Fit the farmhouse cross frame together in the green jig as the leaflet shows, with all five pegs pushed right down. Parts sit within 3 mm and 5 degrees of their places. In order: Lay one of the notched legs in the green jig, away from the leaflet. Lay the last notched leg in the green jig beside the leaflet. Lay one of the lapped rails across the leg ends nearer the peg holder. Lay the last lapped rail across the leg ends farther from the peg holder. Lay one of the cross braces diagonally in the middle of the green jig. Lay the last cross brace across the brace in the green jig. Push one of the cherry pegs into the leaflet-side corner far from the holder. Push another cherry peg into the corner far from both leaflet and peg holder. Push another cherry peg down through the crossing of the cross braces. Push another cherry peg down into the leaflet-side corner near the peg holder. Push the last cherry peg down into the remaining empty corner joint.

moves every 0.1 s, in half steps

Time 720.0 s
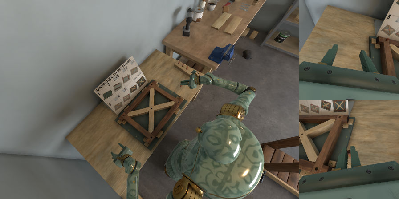C564 R553737399421558521526501597010e664711361 L433729273435557550562500579060e476712175

R438498398500468500500
R436496398500468500500
R436496398498468500500
R438496398498468502500
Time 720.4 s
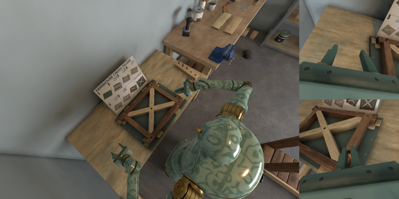C564 R542736380419559505507501600010e658707369 L433729273435557550562500579060e476712175

R441496401500468502500
R441496401500468500500
R439496401500468500500
R438496398500466500500
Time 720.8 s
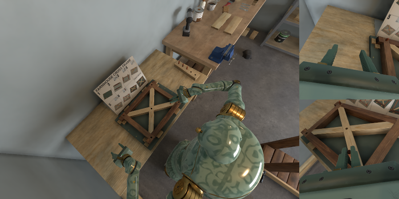C564 R528736357420558484481501598010e645712376 L433729273435557550562500579060e476712175

R440496397498466500500
R440496399498468500500
R440496399500468502500
R442494399500468502500
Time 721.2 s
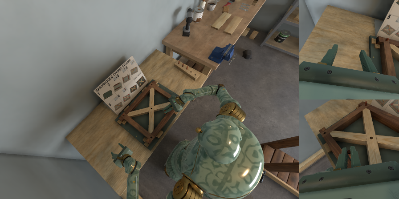C564 R515735336426558466459501591010e624726377 L433729273435557550562500579060e476712175

R443494401500468500500
R441496401500468500500
R441496401500470500500
R443496401500470500500
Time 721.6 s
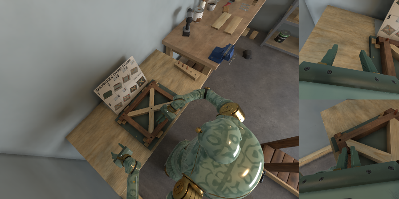C564 R505734318434558452442501581010e600731374 L433729273435557550562500579060e476712175

R445496401500470500500
R445498403498468500500
R446502410498470500500
R461518434500480502500
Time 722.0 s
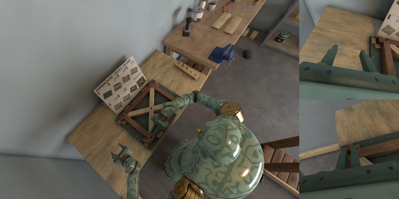C564 R492735295448558437424501564010e579731367 L433729273435557550562500579060e476712175

R479532461500490502500
R494526485
R498512498500498500500
Re501504494
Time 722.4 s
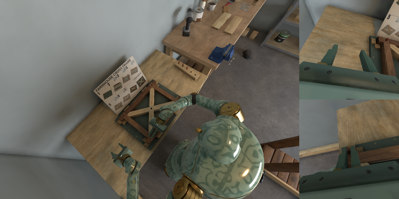C564 R491739292450558436422501562010e576733363 L433729273435557550562500579060e476712175

hold
hold
hold
hold
R500506500
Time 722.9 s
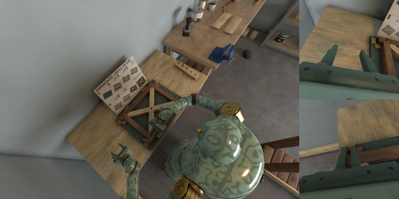C564 R491739292450558436422501562010e576733363 L433729273435557550562500579060e476712175

R502514502
R502522502
R502526500
R502532500
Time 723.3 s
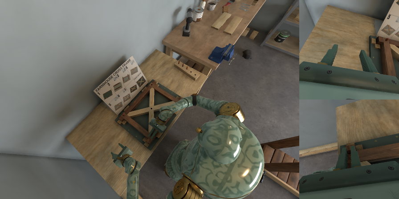C564 R491744293450558436422501562010e578735362 L433729273435557550562500579060e476712175

R500534500
R500534500
R502532500
R502518500
